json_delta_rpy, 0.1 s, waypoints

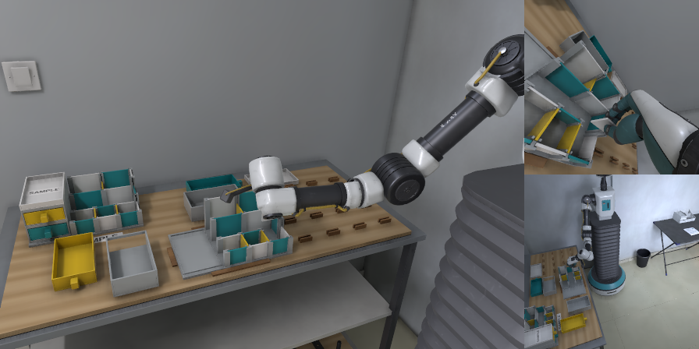R 443 -441 132, -37 -10 -92, -3 -99 12, 0, tips 15 39 124, 25 52 126, 6 54 125, -10 43 56, -22 42 51. Base. Camera 797 409 692, -32 -84 -44, -94 35 3

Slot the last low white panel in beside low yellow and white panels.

{"arm": {"position": {"x": -1.0, "y": -1.1, "z": -5.5}, "rotation": {"roll": -0.1, "pitch": -0.1, "yaw": -0.1}, "thumb": {"thumb_x": 1.8, "thumb_y": 14.5, "thumb_z": -5.3}, "index": {"index_x": -2.7, "index_y": -7.1, "index_z": -3.1}, "middle": {"middle_x": -0.7, "middle_y": -4.9, "middle_z": -2.5}, "ring": {"ring_x": -0.2, "ring_y": -0.2, "ring_z": -0.1}, "little": {"little_x": 0.3, "little_y": 0.0, "little_z": -0.1}}, "base": {"forward": 0.0, "left": -0.1, "turn_left": 0.0}}
